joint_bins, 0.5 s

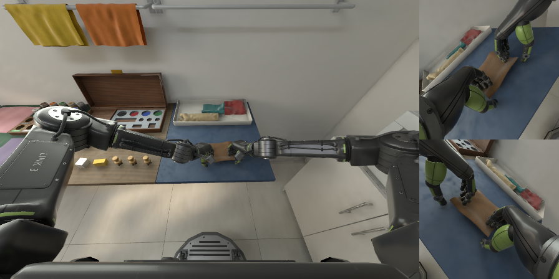R joints 82 45 -115 106 36 -32 73, 484 -116 817, -2 17 -99, 91 40 5, 36, tips 15 21 125, 21 72 125, 4 72 125, -13 73 121, -27 75 109. L joints 87 26 -122 105 28 -39 96, 468 6 818, -2 -17 -98, -91 41 -5, 36, tips 15 -21 125, 21 -72 126, 4 -72 125, -12 -73 121, -27 -75 109. Torso joints 426. Base. Head 0 49. Camera 101 -1 1392, 66 0 -75, 0 -100 0

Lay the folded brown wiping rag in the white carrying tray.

126 128 130 128 125 128 129 76 128 132 127 128 126 128 128 126 128 128 124 128 128 124 128 129 126 128 127 129 127 127 72 128 124 128 128 131 127 128 129 128 128 134 128 128 134 128 128 128 128 128 128 128
